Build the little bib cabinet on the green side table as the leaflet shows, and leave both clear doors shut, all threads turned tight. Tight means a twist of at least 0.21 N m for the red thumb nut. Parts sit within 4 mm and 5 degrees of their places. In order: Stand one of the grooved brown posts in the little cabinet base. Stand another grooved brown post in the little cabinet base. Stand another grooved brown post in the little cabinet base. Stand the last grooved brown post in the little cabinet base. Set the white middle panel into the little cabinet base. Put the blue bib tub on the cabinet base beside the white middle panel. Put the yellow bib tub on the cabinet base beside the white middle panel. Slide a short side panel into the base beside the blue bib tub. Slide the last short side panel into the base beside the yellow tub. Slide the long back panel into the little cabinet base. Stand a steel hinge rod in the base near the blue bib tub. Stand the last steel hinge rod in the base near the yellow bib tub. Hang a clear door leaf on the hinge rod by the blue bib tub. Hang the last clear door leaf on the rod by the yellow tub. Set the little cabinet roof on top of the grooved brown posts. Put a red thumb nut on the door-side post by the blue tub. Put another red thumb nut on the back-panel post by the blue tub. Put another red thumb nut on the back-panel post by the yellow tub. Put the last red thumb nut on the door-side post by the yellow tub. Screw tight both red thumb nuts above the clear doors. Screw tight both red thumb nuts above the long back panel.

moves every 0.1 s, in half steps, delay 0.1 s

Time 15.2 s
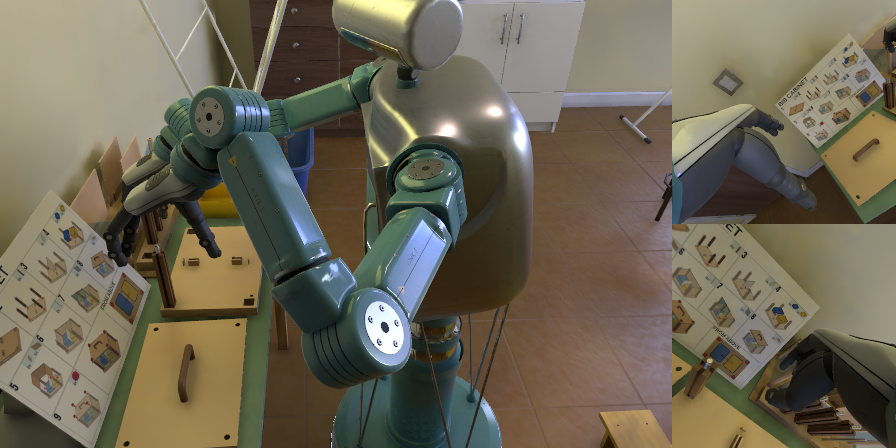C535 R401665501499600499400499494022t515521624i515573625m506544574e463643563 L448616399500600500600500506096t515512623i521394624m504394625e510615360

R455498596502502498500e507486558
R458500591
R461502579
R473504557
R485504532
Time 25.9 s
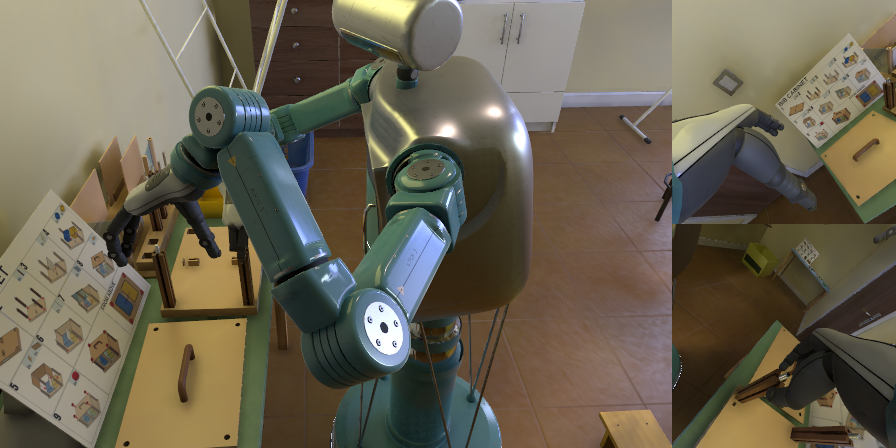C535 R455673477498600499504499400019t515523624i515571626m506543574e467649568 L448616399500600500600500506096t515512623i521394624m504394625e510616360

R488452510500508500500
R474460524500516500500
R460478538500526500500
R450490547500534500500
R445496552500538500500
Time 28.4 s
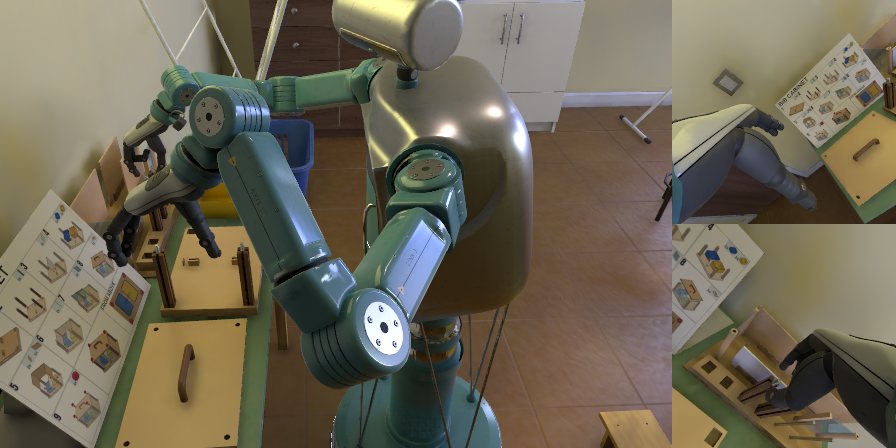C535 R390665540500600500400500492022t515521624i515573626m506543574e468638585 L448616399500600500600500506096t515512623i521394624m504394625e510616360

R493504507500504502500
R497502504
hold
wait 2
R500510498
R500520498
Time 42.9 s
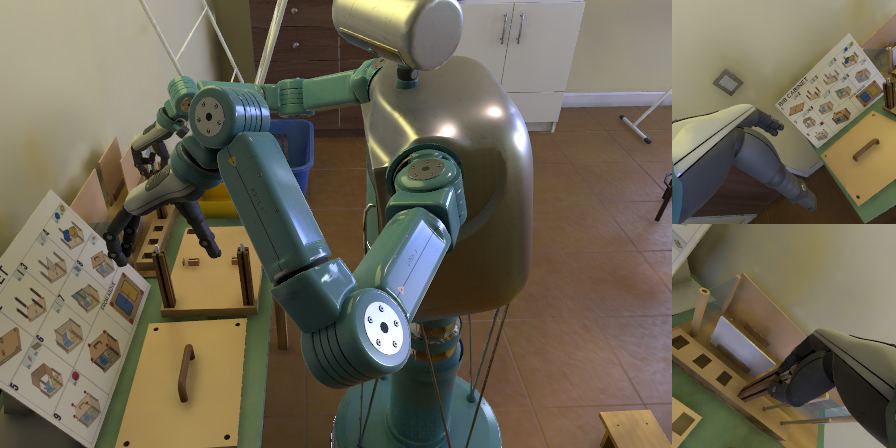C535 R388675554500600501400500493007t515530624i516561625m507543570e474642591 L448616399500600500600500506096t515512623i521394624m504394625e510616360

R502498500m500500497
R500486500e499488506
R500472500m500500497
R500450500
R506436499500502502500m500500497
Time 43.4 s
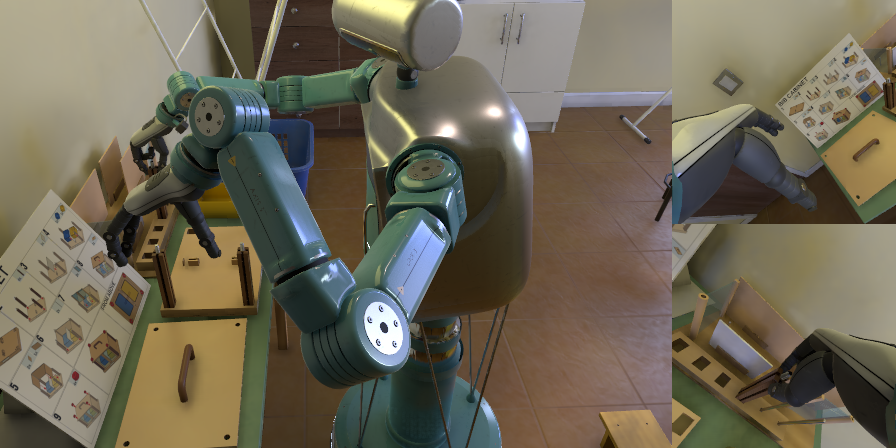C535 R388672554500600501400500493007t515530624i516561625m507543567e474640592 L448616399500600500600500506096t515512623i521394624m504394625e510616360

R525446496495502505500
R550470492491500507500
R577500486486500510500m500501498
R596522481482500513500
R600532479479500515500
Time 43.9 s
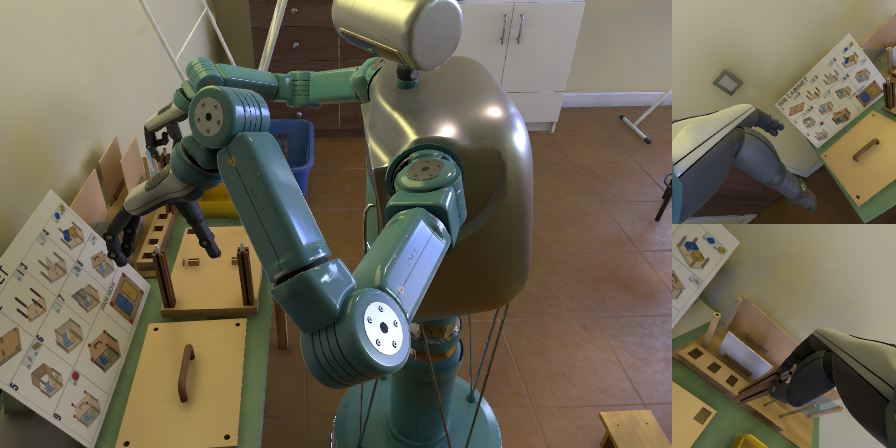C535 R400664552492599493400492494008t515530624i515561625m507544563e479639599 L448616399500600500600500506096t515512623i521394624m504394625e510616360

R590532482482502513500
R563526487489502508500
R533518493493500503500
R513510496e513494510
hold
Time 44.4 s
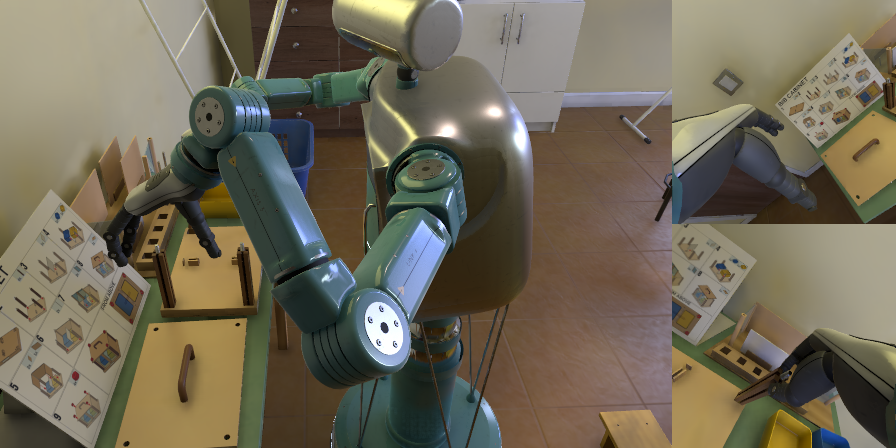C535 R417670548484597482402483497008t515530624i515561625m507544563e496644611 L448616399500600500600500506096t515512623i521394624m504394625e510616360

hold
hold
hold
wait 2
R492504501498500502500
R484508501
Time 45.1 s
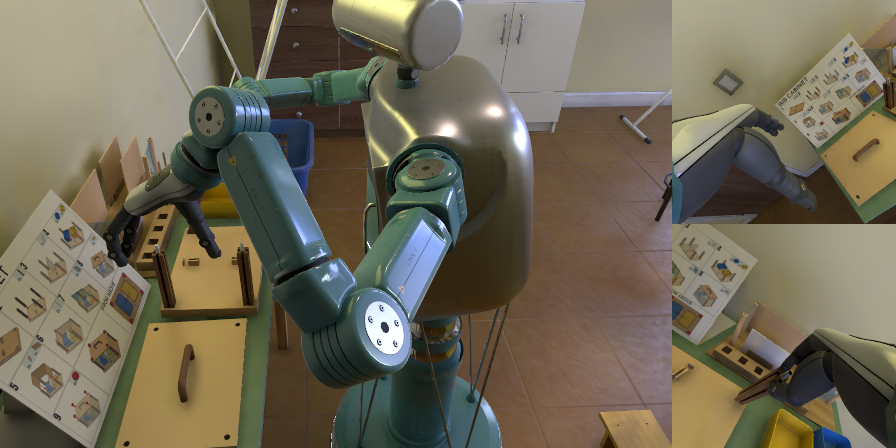C535 R416670547484597482402483497008t515530624i515561625m507544563e496643611 L448616399500600500600500506096t515512623i521394624m504394625e510615360

R488510500498502500500
R496508499
R503506505
R507502507
R509500509
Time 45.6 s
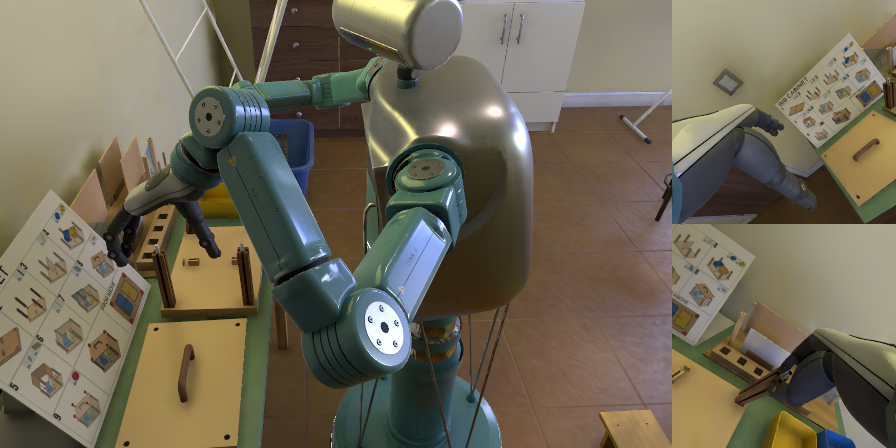C535 R415672548484597481402483498008t515530624i515561625m507544563e496644611 L448616399500600500600500506096t515512623i521394624m504394625e510615360

R507500507
R491500493509500491500
R476500474519500483500
R466500460524500477500
R468502461523500479500
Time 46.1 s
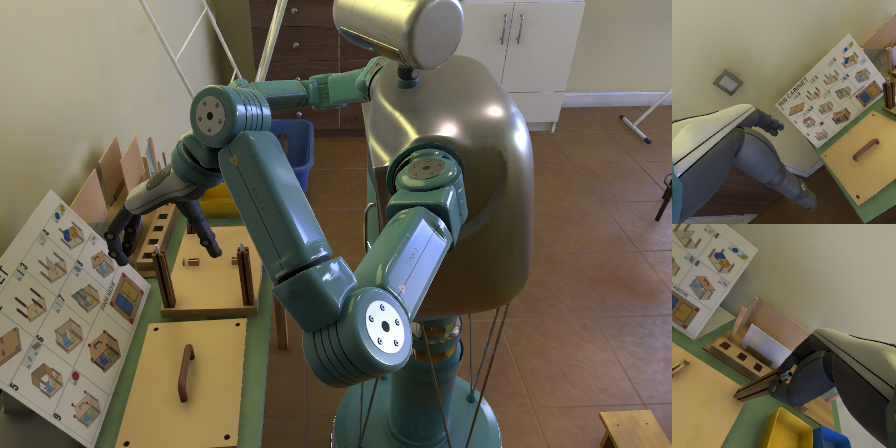C535 R413673546491599489400491497008t515530624i516561625m507544563e487645603 L448616399500600500600500506096t515512623i521394624m504394625e510615360

R480504475516498486500
R490506486
hold
hold
hold
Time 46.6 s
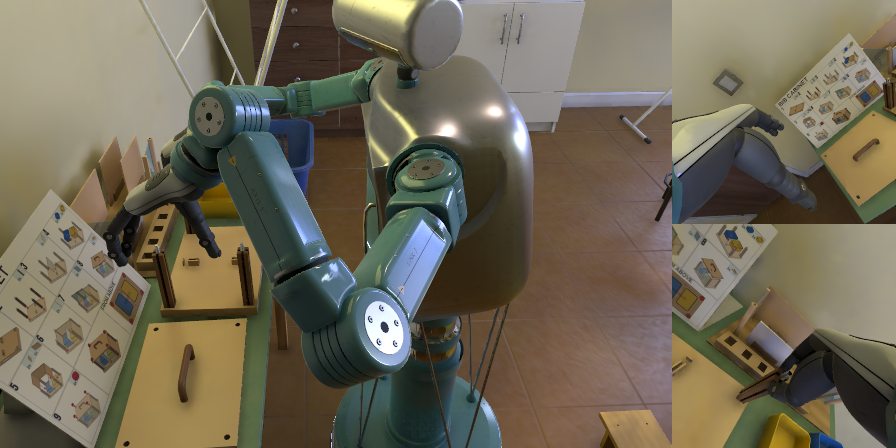C535 R409674541500600499400500495008t515530624i516561625m507544563e480645597 L448616399500600500600500506096t515512623i521394624m504394625e510615360

R500504500
R500508500
R500512500
R500510500t501512497i502489497
R500506500t500504499i500496499
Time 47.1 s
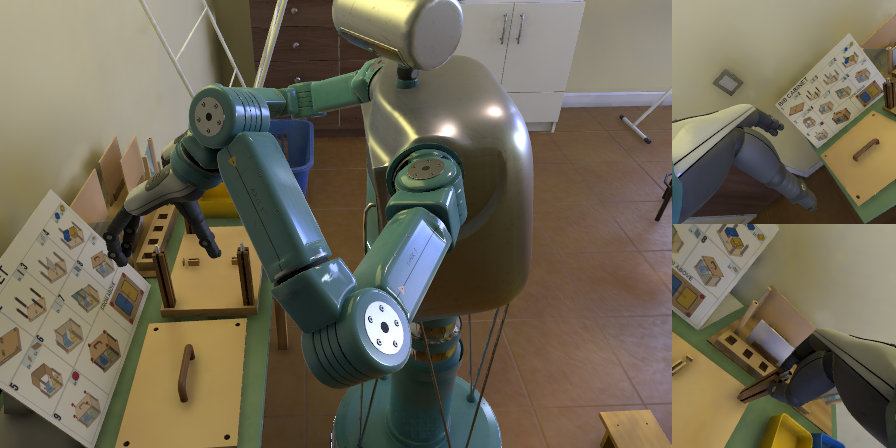C535 R409676541499600499400499495008t515530624i516561625m507544563e481646597 L448616399500600500600500506096t515512623i521394624m504394625e510615360

Rt500499500i500501500
Rt500499500i500501500
Rt500498500i500502500
Rt500498500i500502500
Rt500494500i500507500m500500502
Rt500496500m500497504
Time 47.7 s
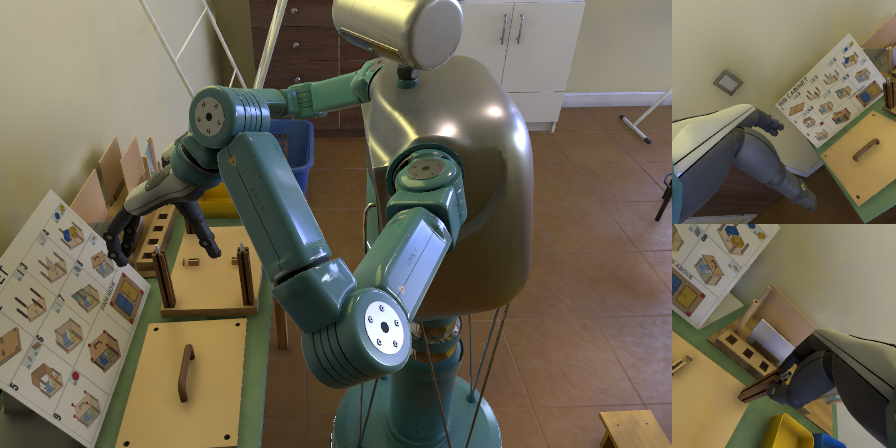C535 R409676541500600498400499495013t515527624i515564626m507544563e481646597 L448616399500600500600500506096t515512623i521394624m504394625e510615360

Rm500498507
Rm499499507
Rm499501506
Rm499501504
hold
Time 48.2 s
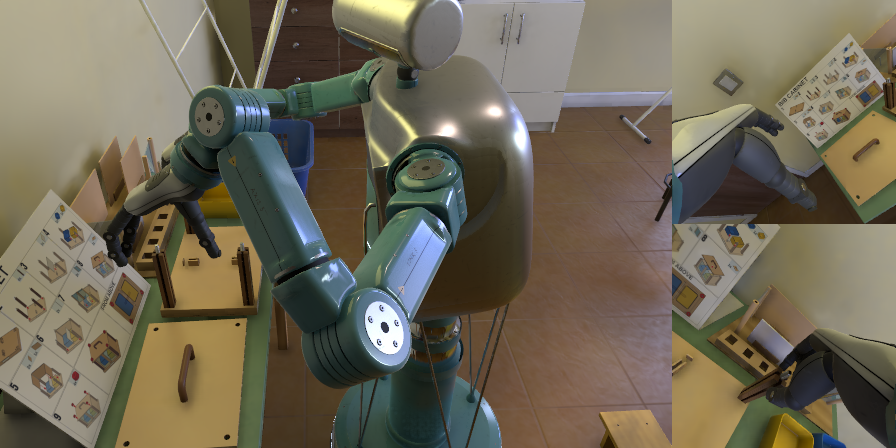C535 R409676541500600498400499495018t515523624i515570626m506543572e481646597 L448616399500600500600500506096t515512623i521394624m504394625e510615360

Rm500501502
hold
hold
hold
hold
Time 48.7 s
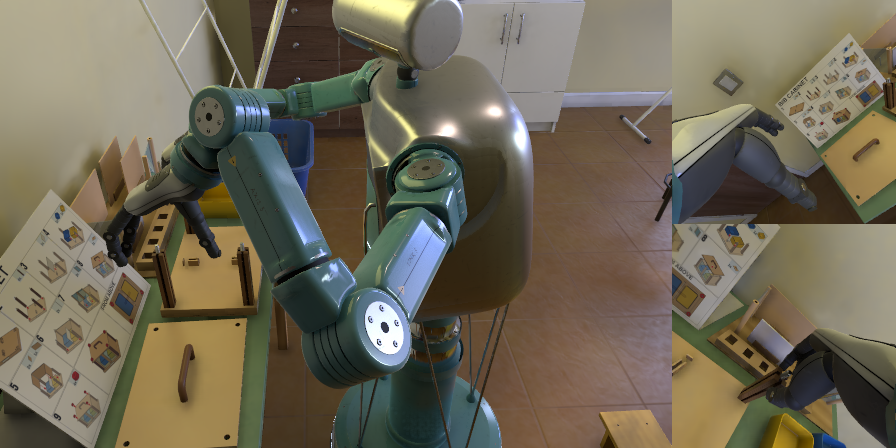C535 R409676541500600498400499495019t515523624i515570626m506544574e481646597 L448616399500600500600500506096t515512623i521394624m504394625e510615360

hold
hold
hold
hold
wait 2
R500490500
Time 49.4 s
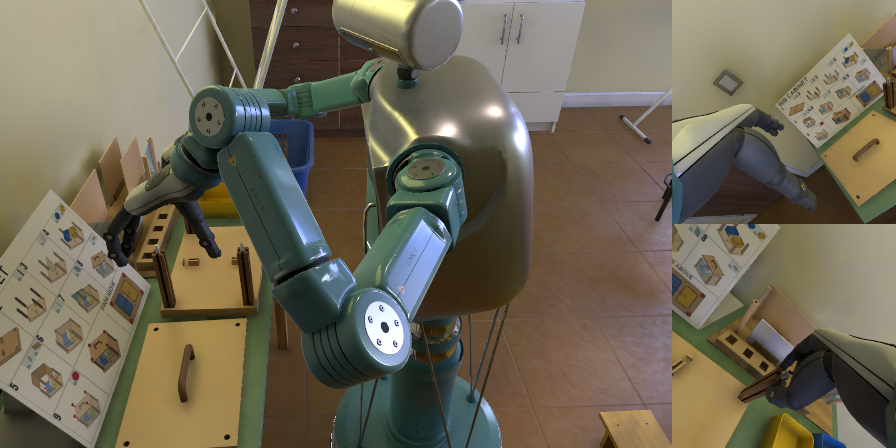C535 R409676541500600498400499495019t515523624i515570626m506544574e481646597 L448616399500600500600500506096t515512623i521394624m504394625e510615360

R500480500
R500464500
R500456500
R500460500
R498472500
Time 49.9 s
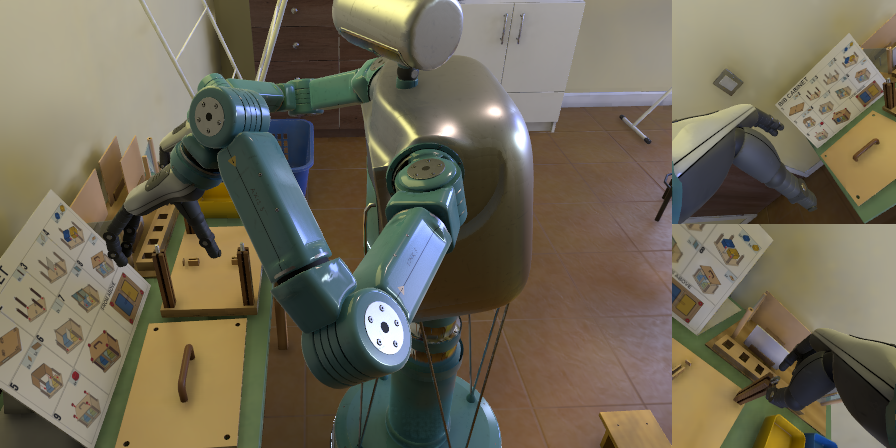C535 R409668542499600498400499495019t515523624i515570626m506544574e479643597 L448616399500600500600500506096t515512623i521394624m504394625e510615360

R500486500
hold
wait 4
R498500502
hold
hold
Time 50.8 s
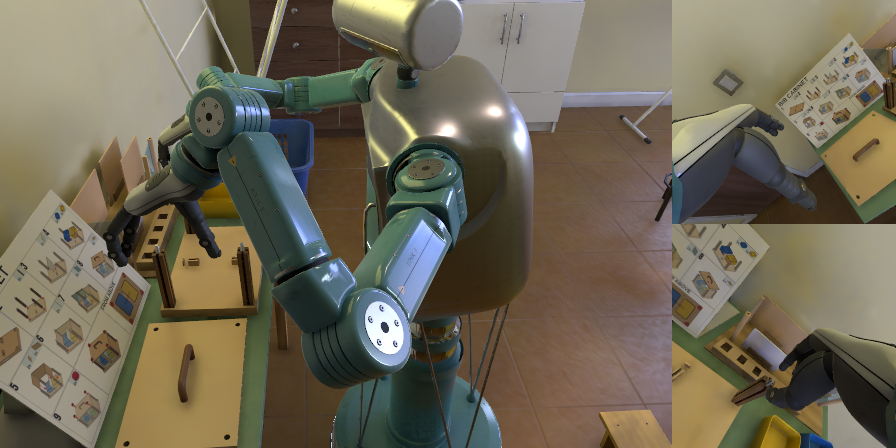C535 R409666542500600499400500495019t515523624i515570626m506544574e478642597 L448616399500600500600500506096t515512623i521394624m504394625e510615360

hold
Rt500499500i500502500m500500501
Rt500492502i501510502m500501510
Rt500479502i504523502m499512533
Rt500471500i504525500m499541547
Rt501473497i506523497m501554539
Ri505514496m502549517
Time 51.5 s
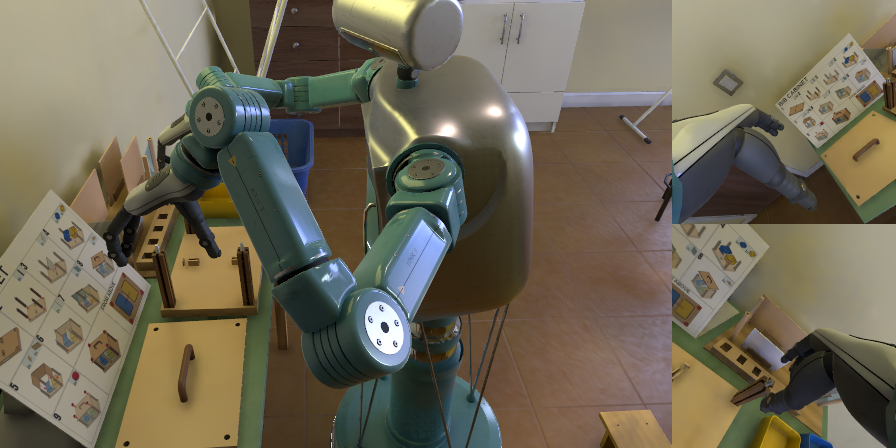C535 R409665542500600498400499495067t515499626i519595627m505566617e478642597 L448616399500600500600500506096t515512623i521394624m504394625e510615360

Ri504508498m501527502
Rm500512499
hold
R496502497t500505501i500494501m500493500
R487506492t500511501i500487501m500488500
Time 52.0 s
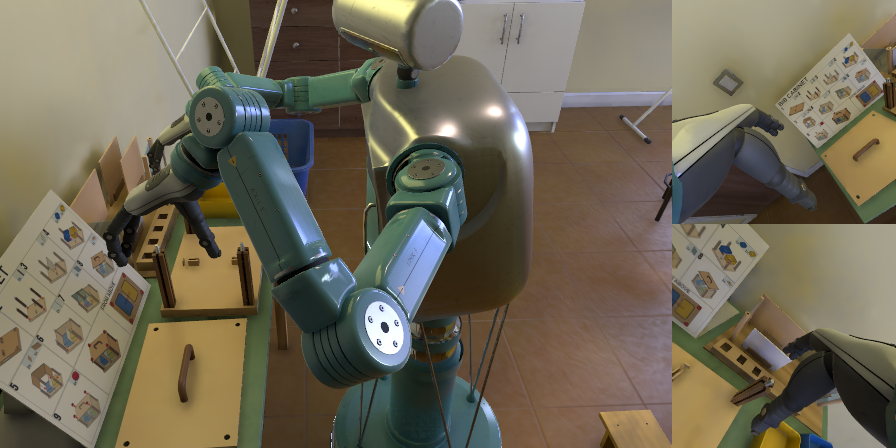C535 R409665542500600498400499495096t515488623i524606624m506605625e478642597 L448616399500600500600500506096t515512623i521394624m504394625e510615360

R469514479t500513501i500486501m500488500
R447522465t500513500i500489500m500488500
R429528463502500500500t499512500i500489500m500488500
R420532467t499513500i500489500m500488500
R414532483t500513500i500490500m500488500
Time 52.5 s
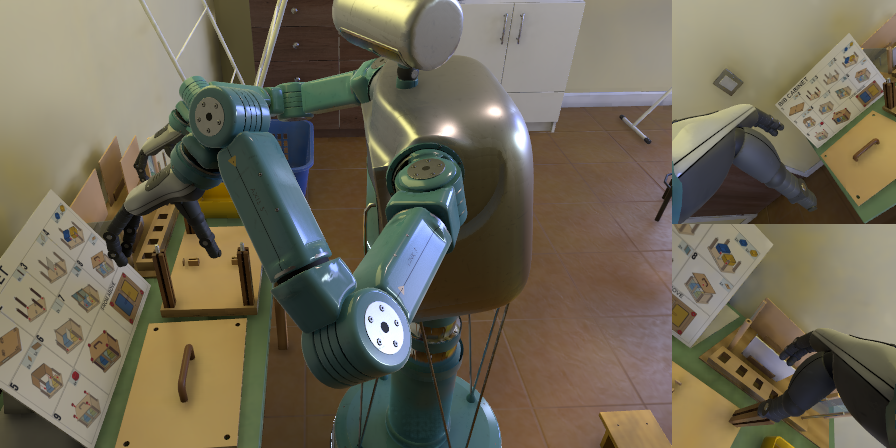C535 R398670536500600499400500495067t515505624i524587626m506587625e472643587 L448616399500600500600500506096t515512623i521394624m504394625e510615360

R411532502502498502500t500511500i500489500m500488500
R417536513t500510500i500488500m500488500
R435540516t500509500i500494500m500495500
R458536512t500504500i500494500m500495500
R479528507t501502499i500496499m500497499
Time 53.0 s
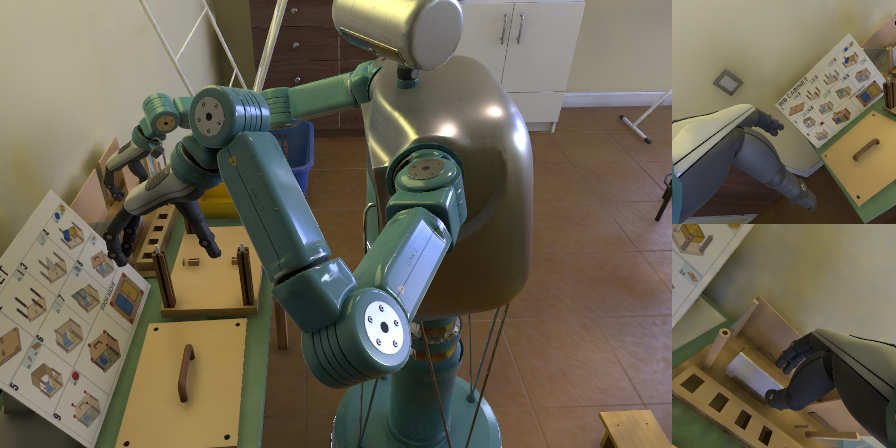C535 R376680536500600500400500494032t515523624i524570626m506570625e464641571 L448616399500600500600500506096t515512623i521394624m504394625e510615360

R493518503t500501500i500497500m500498500
R500510502500500500500t500502500i500498500m500499500
Rt500507499i500496499m500497499
Rt500499500i500500499m501500500
Rt500500501i500502500
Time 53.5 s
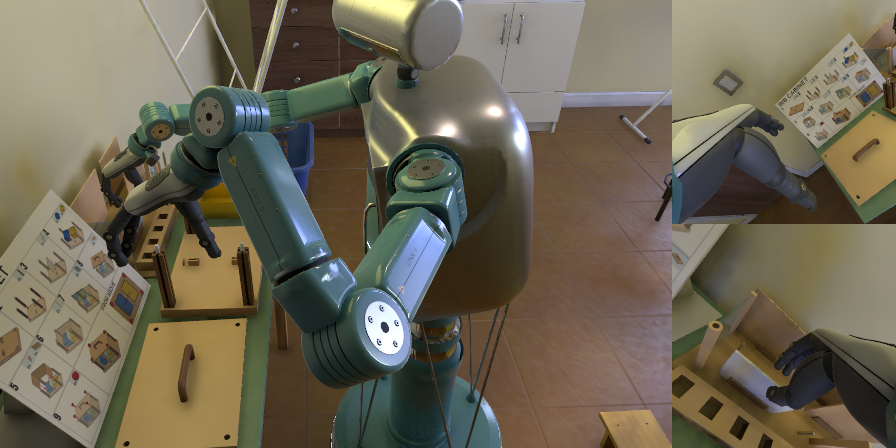C535 R375684536500600500400500494023t515527624i524565625m506566625e464642571 L448616399500600500600500506096t515512623i521394624m504394625e510615360

Rt500499501m500501501
hold
hold
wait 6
R500510500
R500522498
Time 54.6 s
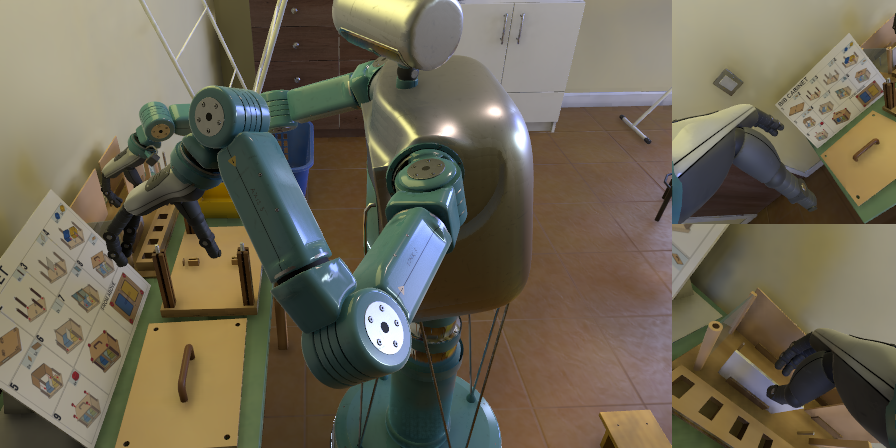C535 R375684536500600500400500494026t515526625i524567625m506567626e464642571 L448616399500600500600500506096t515512623i521394624m504394625e510615360

R500536498e502508498
R500542498
R500546500
R500546498t500504500i500498500m500497500
R500540498t500506500i500495500m500495500
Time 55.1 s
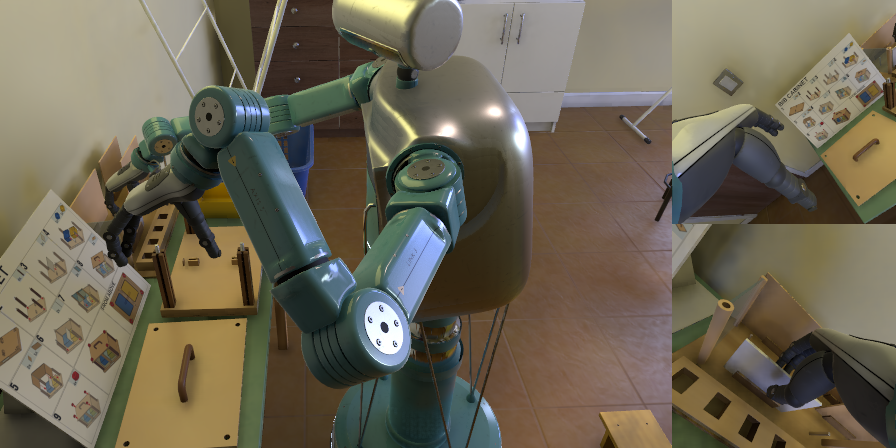C535 R375694536500600500400500494026t515526625i524567625m506567626e465644570 L448616399500600500600500506096t515512623i521394624m504394625e510616360

R500528498t500506500m500494500
R500516500t500506500i500495500m500494500
Rt500505500i500495500m500494500
Rt500505500i500495500m500494500
Rt500505500i500495500m500494500
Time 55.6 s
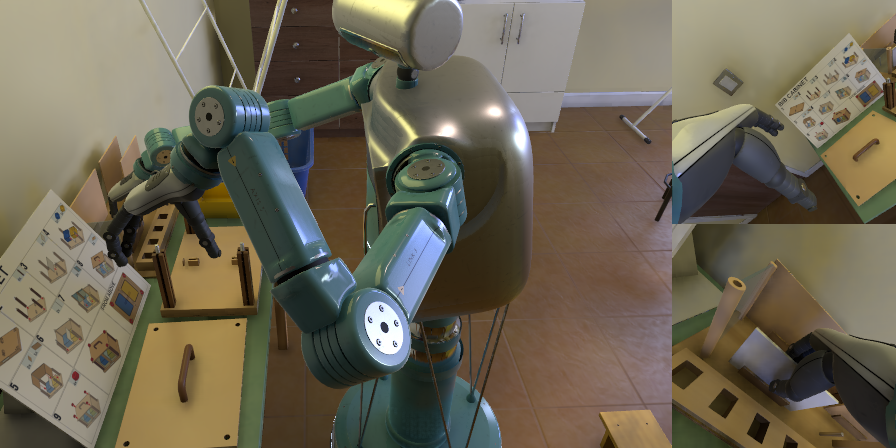C535 R375699536500600500400500494008t515536625i524559625m506557626e465647568 L448616399500600500600500506096t515512623i521394624m504394625e510616360

Rt500505500i500495500m500494500
Rt500506500i500495500m500495500
Rt500501499i500494500m500499499
Rt500507498i500498499m500496498
Rt501515494i498495497m499492495
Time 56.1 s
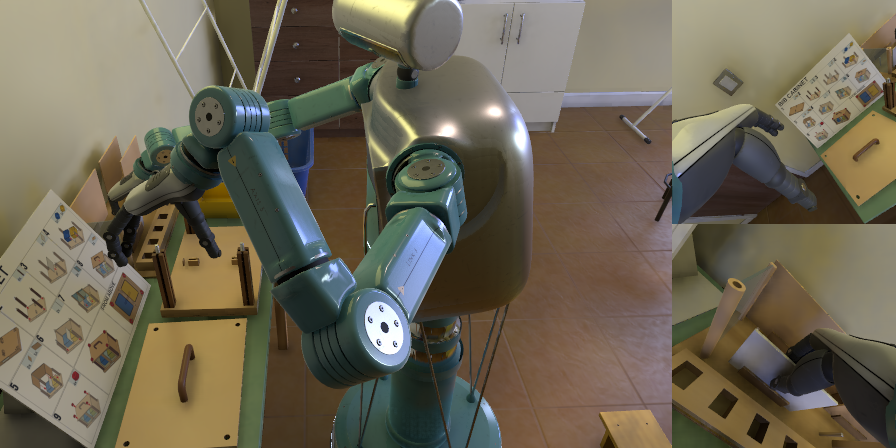C535 R375699536500600500400500494001t515538625i524554626m507554626e465647568 L448616399500600500600500506096t515512623i521394624m504394625e510616360

Rt502523491i498493496m499489494
Rt502523490i498491496m499488494
Rt502522491
R500496500
R500486500
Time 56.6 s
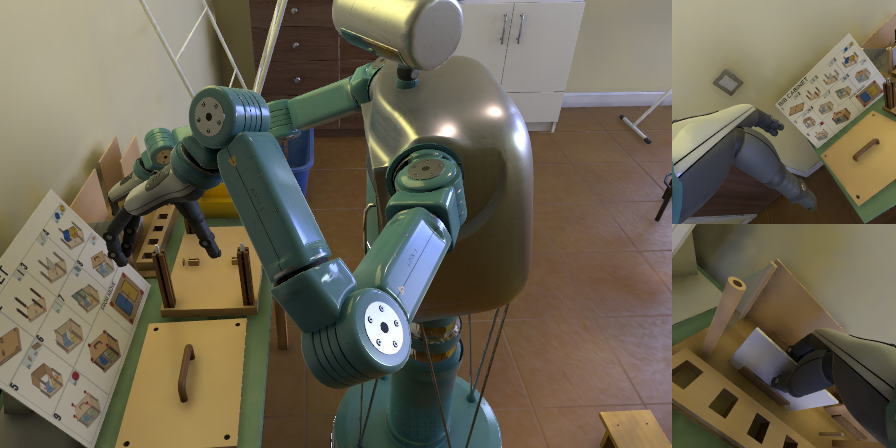C535 R375699536500600500400500494000t516540625i524554625m508553626e465647568 L448616399500600500600500506096t515512623i521394624m504394625e510616360

R500474500
R502456498500498500500
R509444497500494500500
R520454491500484500500
R533472483500474500500
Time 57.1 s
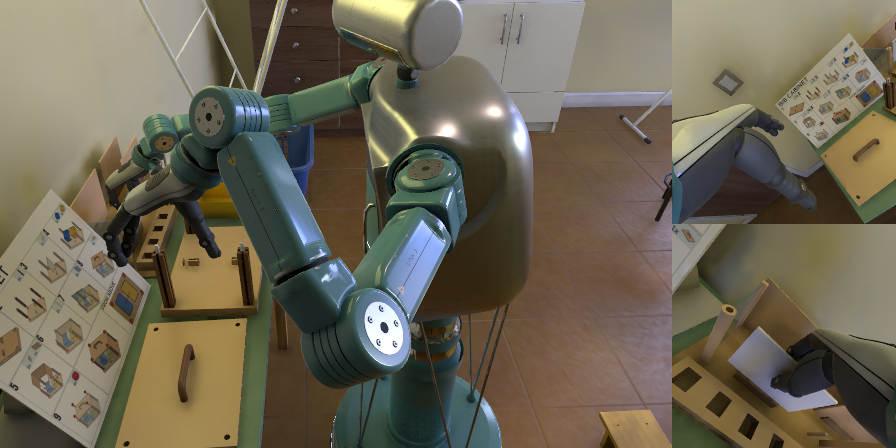C535 R376689535500600500400500491000t516540625i524554625m508553626e465644570 L448616399500600500600500506096t515512623i521394624m504394625e510616360

R542488478500466500500
R546496477498462500500
R550500477498460500500
R550500475498460500500e517504533
R550500475498460500500
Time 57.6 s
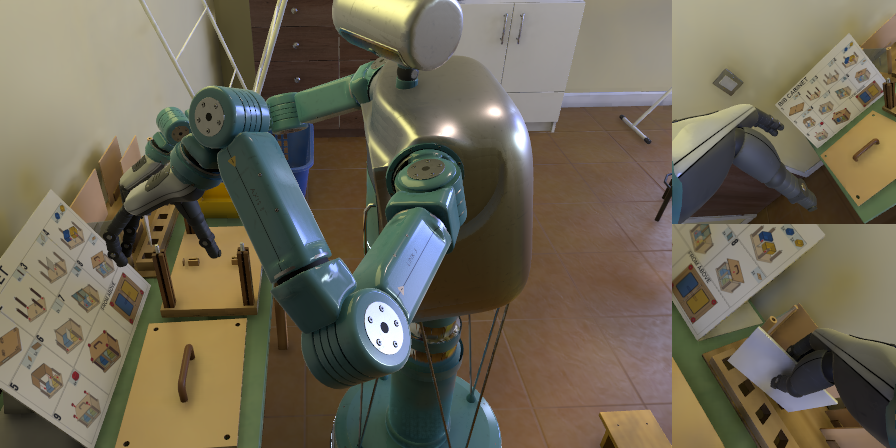C535 R389687529499600499410499456000t516540625i524554625m508553626e470647581 L448616399500600500600500506096t515512623i521394624m504394625e510616360

R548500475498460500500
R548500477500460500500
R550500477500460500500t503522491m497488493
R550500477498462500500
R548500475498462500500
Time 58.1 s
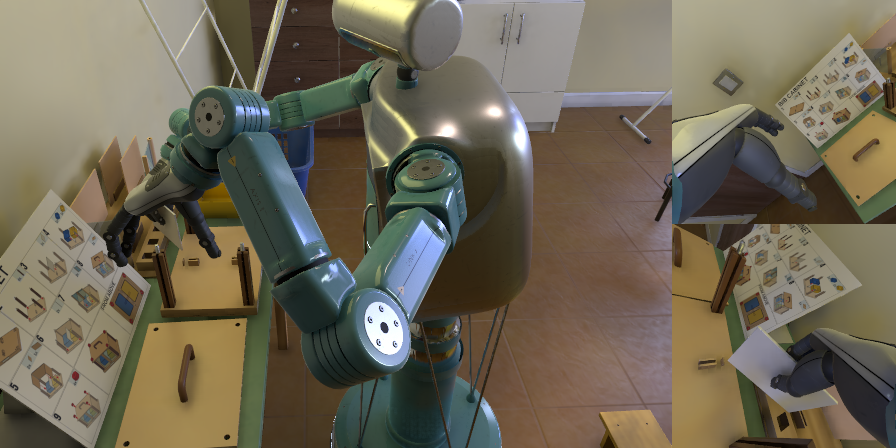C535 R401687523499600499429498429000t516540625i524554625m507553626e473648585 L448616399500600500600500506096t515512623i521394624m504394625e510616360

R548500475498460500500
R550500475498460500500
R550500477498460500500
R548500475500460500500
R548500475500462500500
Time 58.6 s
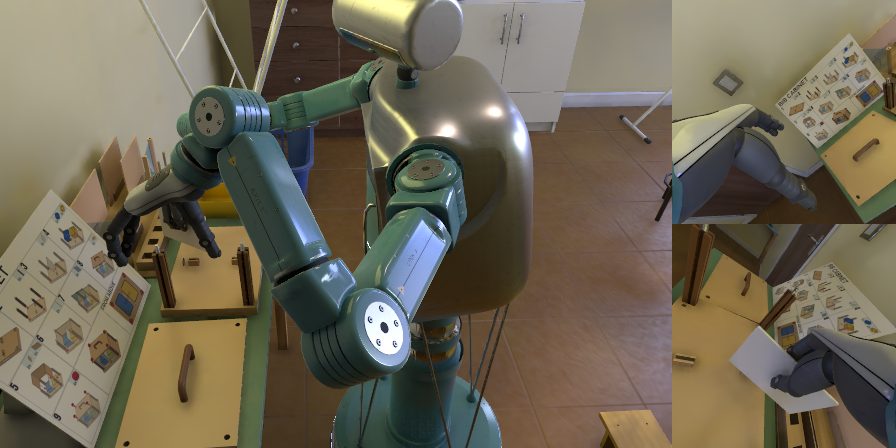C535 R414687517499600497460497409000t516540625i524554625m507553625e475649588 L448616399500600500600500506096t515512623i521394624m504394625e510616360

R548500475498462500500
R550500477498460500500
R548502475500460500500
R544504478500466500500
R535508483500472500500
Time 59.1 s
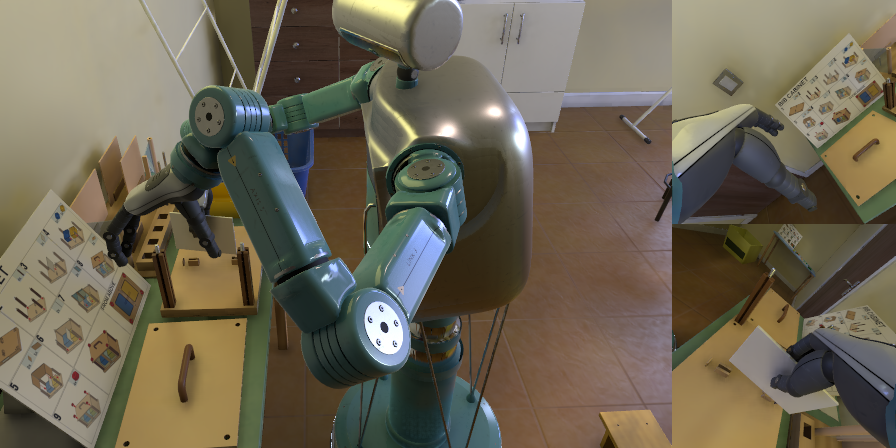C535 R427687510500600496494496400000t516540625i524554625m507553625e475650586 L448616399500600500600500506096t515512623i521394624m504394625e510616360

R522512489498482500500
R511512494500492500500
hold
hold
hold
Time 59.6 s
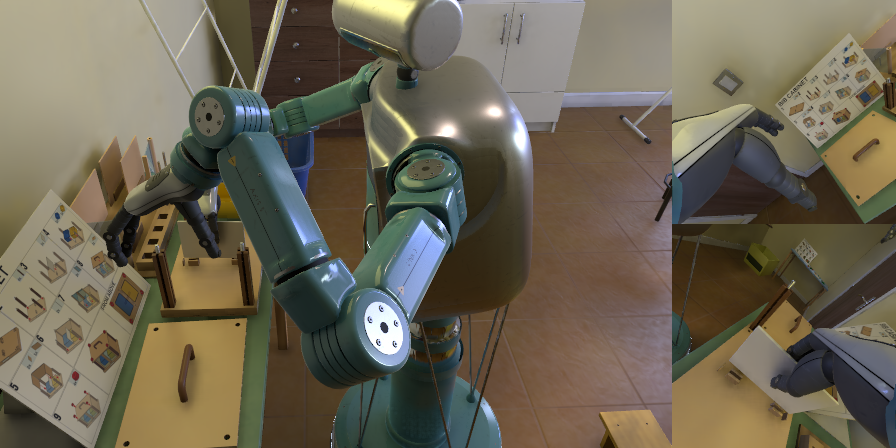C535 R431690508500600496505496400000t516540625i524554625m507553625e475652585 L448616399500600500600500506096t515512623i521394624m504394625e510616360

Rm498489495
hold
hold
hold
R499502504500496500500
R499504506500492498500
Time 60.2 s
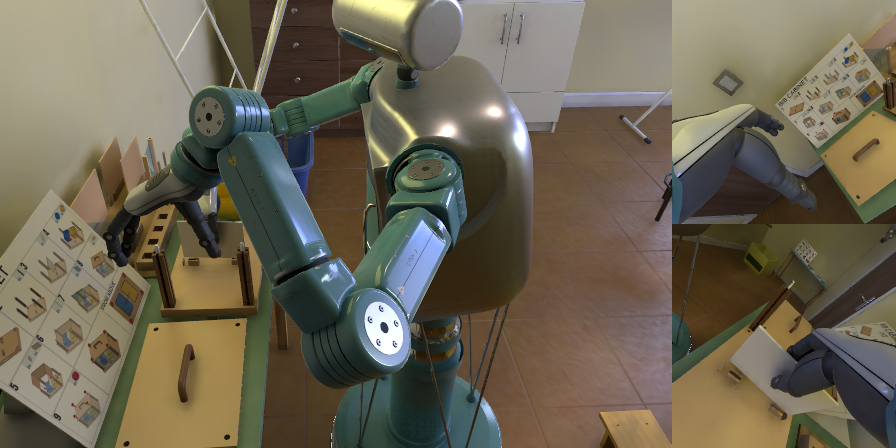C535 R431690508500600496506496400000t516540625i524554625m504553626e475652585 L448616399500600500600500506096t515512623i521394624m504394625e510616360

R497504506502492498500
R497504506502494500500
hold
R500502502
R500506500
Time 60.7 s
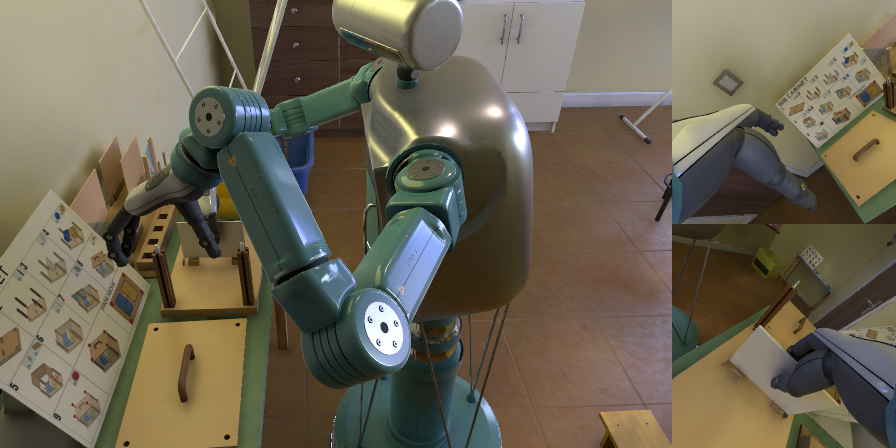C535 R431691509500600497511497401000t516540625i524554625m504553626e475651584 L448616399500600500600500506096t515512623i521394624m504394625e510616360

R500510500
R500510500
R500510500
hold
R500506500t502522491i497490496
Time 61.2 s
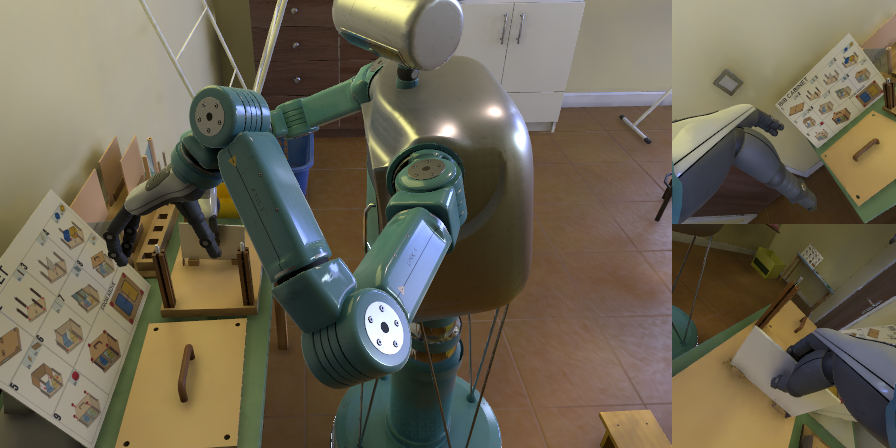C535 R431692509500600497511497401000t516540625i524554625m504553626e475652584 L448616399500600500600500506096t515512623i521394624m504394625e510616360

hold
hold
R500492498
R501484494
R501486494
